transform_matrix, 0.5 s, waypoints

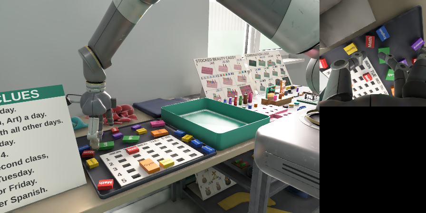R 615 348 63, 9 7 -99, 85 -52 4, 32, tips 0 -29 176, 30 125 157, 0 26 178, -30 123 159. Base. Camera -83 562 387, 79 -54 -29, -57 -82 -3
matrix: 0.514 0.853 0.087 0.615 0.852 -0.520 0.066 0.348 0.101 0.040 -0.994 0.063; gripper: 0.032; thumb: 0.000 -0.029 0.176; index: 0.030 0.125 0.157; middle: 0.000 0.026 0.178; ring: -0.030 0.123 0.159
base: 0.000 0.000 0.000

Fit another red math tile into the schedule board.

matrix: 0.518 0.850 0.100 0.622 0.846 -0.526 0.087 0.375 0.126 0.039 -0.991 0.061; ring: -0.030 0.125 0.156
